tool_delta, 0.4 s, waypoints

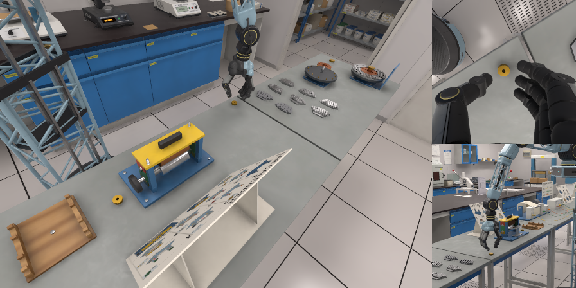R 154 558 905, 0 100 0, 98 0 18, 42, tips 0 -34 176, 30 32 179, 0 32 179, -30 32 178. Camera 626, 7 71 70, 100 -9 0

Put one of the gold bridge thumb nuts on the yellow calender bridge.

R500499510500500500496t500502500i500497500m500498500r500500500
